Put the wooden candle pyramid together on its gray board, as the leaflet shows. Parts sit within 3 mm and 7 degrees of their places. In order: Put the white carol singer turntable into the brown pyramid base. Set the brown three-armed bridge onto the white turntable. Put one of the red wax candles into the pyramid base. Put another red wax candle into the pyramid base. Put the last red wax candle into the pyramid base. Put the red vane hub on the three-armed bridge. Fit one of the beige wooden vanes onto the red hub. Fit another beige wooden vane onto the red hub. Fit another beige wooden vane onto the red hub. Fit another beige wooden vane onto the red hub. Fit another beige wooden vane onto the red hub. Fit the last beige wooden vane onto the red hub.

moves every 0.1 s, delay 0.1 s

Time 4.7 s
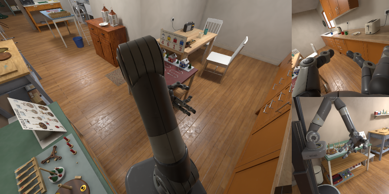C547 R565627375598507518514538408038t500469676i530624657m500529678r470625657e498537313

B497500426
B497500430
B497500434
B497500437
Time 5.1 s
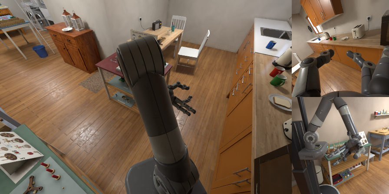C547 R565627375598507518514538408038t500469676i530624657m500529678r470625657e498537313

B498500442
B498500447
B498500452
B498500457
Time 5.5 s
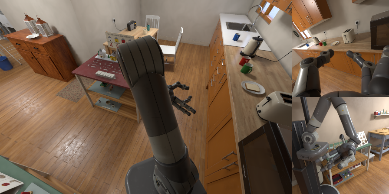C547 R565627375598507518514538408038t500469676i530624657m500529678r470625657e498537313

B498500463
R499500500 B498500470
B499500476
B499500481
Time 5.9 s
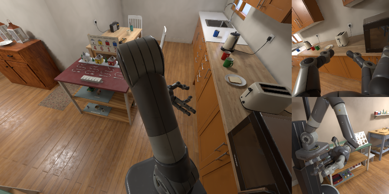C547 R565627375598507518514538408038t500469676i530625657m500529678r470625657e498537313

B499500488
R499500500 B500500495
B503500502
B509500510
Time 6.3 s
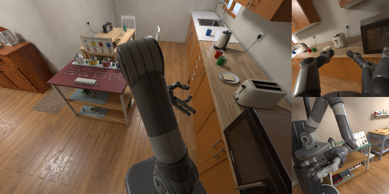C547 R564627376598507518514538408038t500469676i530625657m500529678r470625657e498537313

B516500520
B524501531
R499500501 B532501540
R498500501 B539502547
